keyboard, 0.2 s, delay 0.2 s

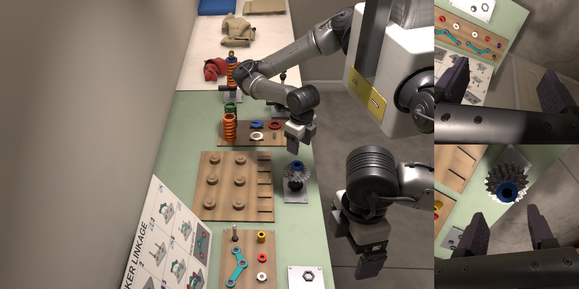R 209 833 974, 0 100 0, 71 0 71, 54. L 203 607 424, 0 100 0, 19 0 -98, 94. Base. Camera 1040, -4 64 77, 100 6 0

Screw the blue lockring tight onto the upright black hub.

-
